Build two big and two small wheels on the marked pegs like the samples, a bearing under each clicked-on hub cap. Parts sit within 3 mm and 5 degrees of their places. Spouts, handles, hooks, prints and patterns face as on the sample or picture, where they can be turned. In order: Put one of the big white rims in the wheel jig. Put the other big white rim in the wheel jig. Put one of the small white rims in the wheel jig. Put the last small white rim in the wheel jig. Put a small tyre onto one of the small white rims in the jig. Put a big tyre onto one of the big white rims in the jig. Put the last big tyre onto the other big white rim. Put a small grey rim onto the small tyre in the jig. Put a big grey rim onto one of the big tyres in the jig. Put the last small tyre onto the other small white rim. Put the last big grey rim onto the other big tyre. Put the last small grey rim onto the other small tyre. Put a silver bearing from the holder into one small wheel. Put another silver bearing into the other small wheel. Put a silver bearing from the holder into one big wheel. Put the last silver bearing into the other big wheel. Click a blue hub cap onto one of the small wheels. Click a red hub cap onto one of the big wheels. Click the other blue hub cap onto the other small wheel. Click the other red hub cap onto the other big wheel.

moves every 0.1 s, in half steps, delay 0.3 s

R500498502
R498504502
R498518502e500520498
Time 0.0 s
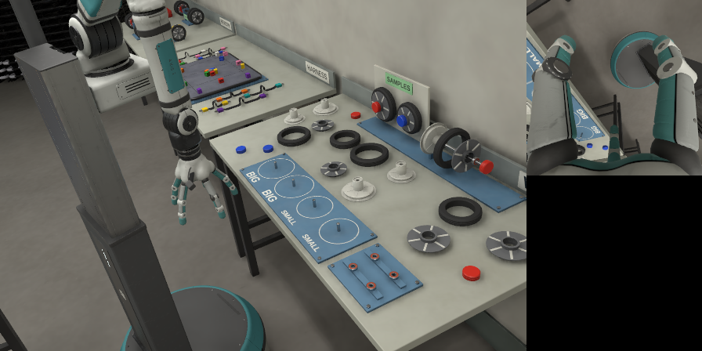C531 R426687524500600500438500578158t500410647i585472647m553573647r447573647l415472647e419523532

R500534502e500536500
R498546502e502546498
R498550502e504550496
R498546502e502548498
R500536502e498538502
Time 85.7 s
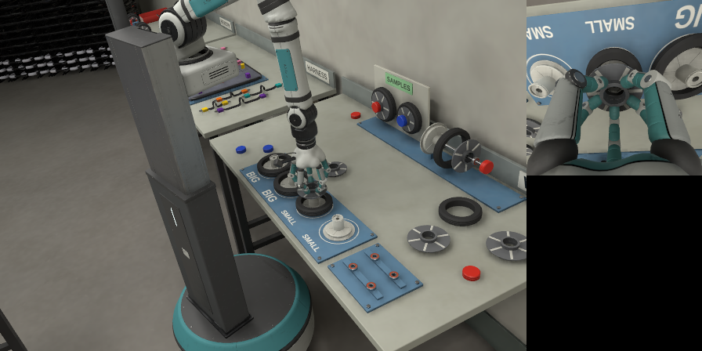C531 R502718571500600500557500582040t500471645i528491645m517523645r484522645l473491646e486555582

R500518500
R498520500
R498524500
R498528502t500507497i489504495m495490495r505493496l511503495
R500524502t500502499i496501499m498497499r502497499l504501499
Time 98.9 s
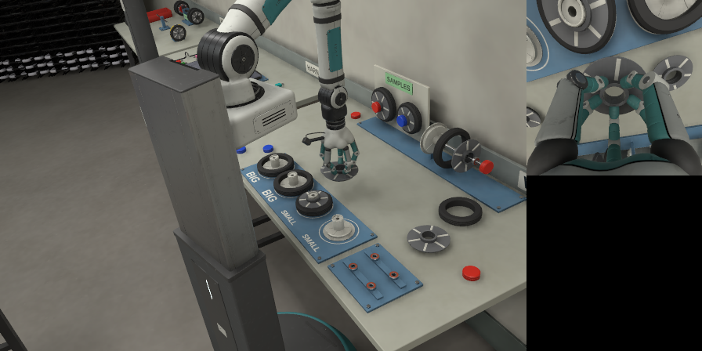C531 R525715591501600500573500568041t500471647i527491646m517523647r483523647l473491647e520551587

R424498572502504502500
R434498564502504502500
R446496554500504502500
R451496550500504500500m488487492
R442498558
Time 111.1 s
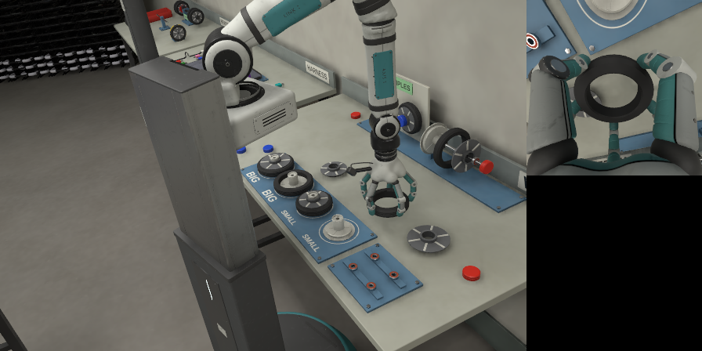C531 R552718538501600500580500560113t500435647i561479647m538551647r462551647l439479647e542554537

R404506497
R416514497
R448526496
R478536497i475511497m484481497r517481497l525510497
R494532498
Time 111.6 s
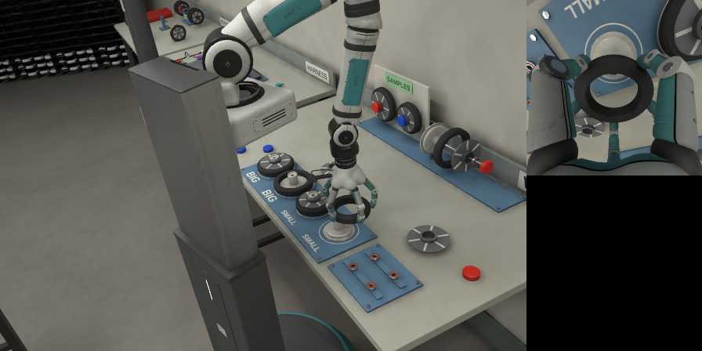C531 R524719537500600500580500560113t500435647i561479647m538551647r462551647l439479647e543556538

R498522500
R500510500
R498504500
hold
hold
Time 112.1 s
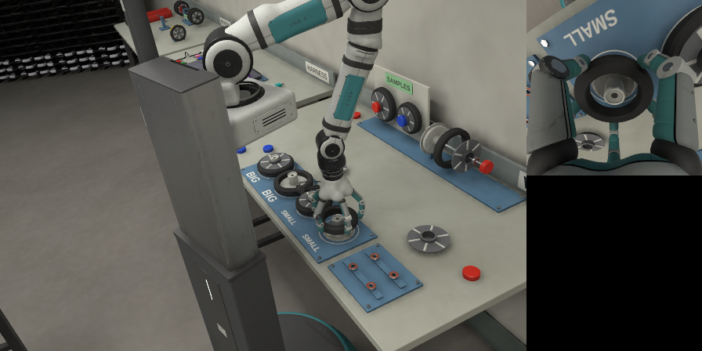C531 R517727537500600500580500560113t500435647i561479647m538551647r462551647l439479647e547567539

hold
hold
hold
R500498498
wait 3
R498510500
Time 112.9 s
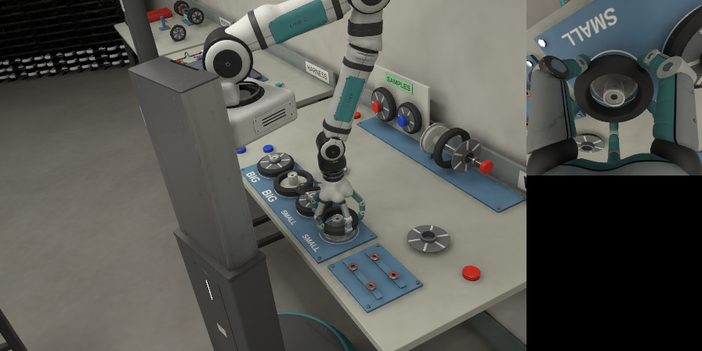C531 R517727537500600500580500560113t500435647i561479647m538551647r462551647l439479647e547567539

R496520500
R498522500
R498518500t500510500i481508499m487486499r513486499l518508499
R498512498t500503500i493503500m496495500r504495500l506503500
R498508498t500499500i501500500m501500500r500501500l499500500
R498504498
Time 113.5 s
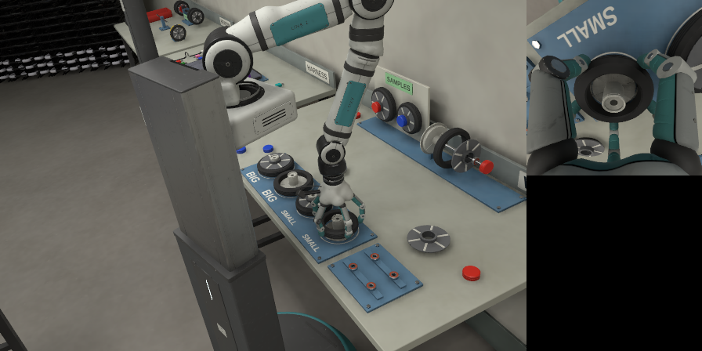C531 R517731537500600500580500560113t500435647i561479647m538551647r462551647l439479647e548571539

hold
Rm499499500l501500500
R498500500
Rr501499500
Rt500501500i498501500r501498500
Rm498499500l502500500
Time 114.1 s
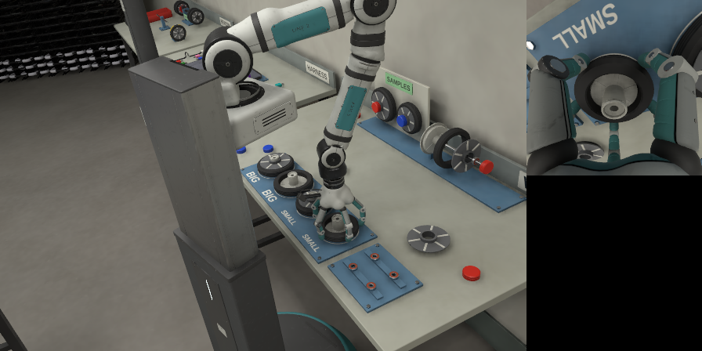C531 R517733537500600500580500560117t500433647i563478647m540553647r461553647l437479647e549574539

hold
Rm498498500
hold
Rl502501500
Rr502498500
Rt500502500i497501501m498498501
Rl503501501
Rm498497501r502497501
Ri497501500
Rt500503500i498502500m498498500r503497500l503502500
Rt500507500i491504500m494493500r507492500l509504500
Rt500513499i484506499m489486499r512486499l517507499
Rt500515499i480507498m487483498r513483498l520507498
Rt500512499i483506499m489486499r512485499l517506499
Rt500508500i489504500m493491500r508490500l511504500
Rt500502500i497501500m498497500r503497500l504501500
R498496498t500499500i501500500m500501500r500501500l499500500
R498494500
R500490500t500499500i501500500m500501500r499501500l499500500
R500482498t500499500l499500500
R500472498t500504500i496502500m497497500r503497500l504502500
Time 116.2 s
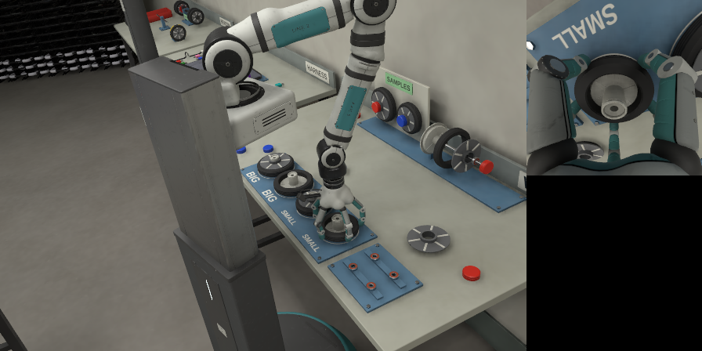C531 R517733537500600500580500560116t500434647i562479647m539553647r461553647l438479647e549574539

R508456496t500512500i486505500m491489500r509488500l514505500
R522444491t500518499i477508498m486481498r515480498l523508498
R551454480t500518498i475508497m485479497r516479497l524508497
R577472472t500499500i500501500m500499500r501500500l501500500
R555486478t500496501i505499501m503504501r497504501l496499501
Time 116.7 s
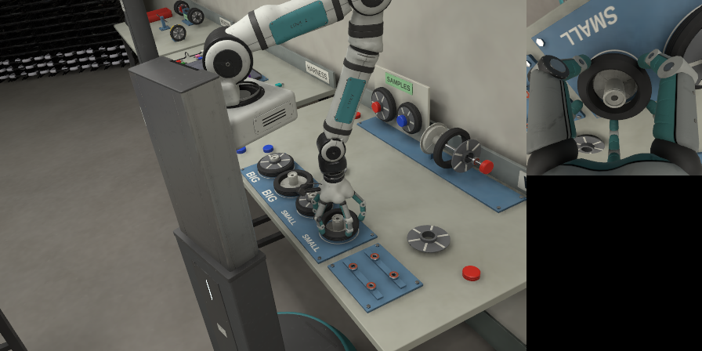C531 R518727537500600500580500560110t500438647i560480647m537551647r463551647l441481647e547566538

R518496491t500498501i504499502m502504502r497504502l496499502
R500500500t500506500i495501500m497496500r503496500l504501500
R498500500500500498500t500510500i491503500m494492500r505492500l509503500
Rt500511500i494502500m494491500r506492500l505502500
Rt500507500i495501500m497496500r503496500l504501500
